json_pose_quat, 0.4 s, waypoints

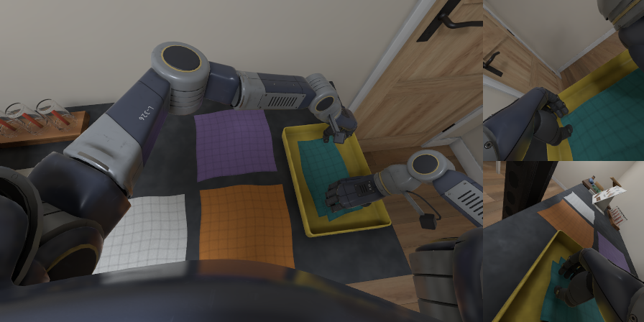R 277 -267 25, 0 0 -100, -23 97 0, 22, tips 15 28 124, 21 66 126, 4 66 125, -13 66 122, -27 68 109. L 478 -243 69, 0 0 -100, -30 95 0, 22, tips 15 -28 124, 21 -65 125, 4 -65 126, -12 -66 122, -28 -68 109. Base. Head 6 64. Camera 95 4 652, 43 5 -90, 10 -99 0
{"right": {"position": [0.277, -0.267, 0.025], "rotation": [0.002, 0.117, -0.993, 0.002], "gripper": 0.022, "thumb": [0.015, 0.028, 0.124], "index": [0.021, 0.066, 0.126], "middle": [0.004, 0.066, 0.125], "ring": [-0.013, 0.066, 0.122], "little": [-0.027, 0.068, 0.109]}, "left": {"position": [0.478, -0.243, 0.069], "rotation": [0.000, 0.151, -0.989, -0.001], "gripper": 0.022, "thumb": [0.015, -0.028, 0.124], "index": [0.021, -0.065, 0.125], "middle": [0.004, -0.065, 0.126], "ring": [-0.012, -0.066, 0.122], "little": [-0.028, -0.068, 0.109]}, "base": [0.000, 0.000, 0.000], "head": [0.101, 1.120]}

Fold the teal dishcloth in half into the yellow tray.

{"right": {"position": [0.278, -0.267, 0.021], "rotation": [0.002, 0.117, -0.993, 0.001], "gripper": 0.023, "index": [0.021, 0.065, 0.125], "middle": [0.004, 0.065, 0.125], "little": [-0.028, 0.068, 0.109]}, "left": {"thumb": [0.015, -0.027, 0.125], "index": [0.021, -0.065, 0.126], "ring": [-0.012, -0.065, 0.122], "little": [-0.027, -0.067, 0.109]}, "head": [0.101, 1.119]}
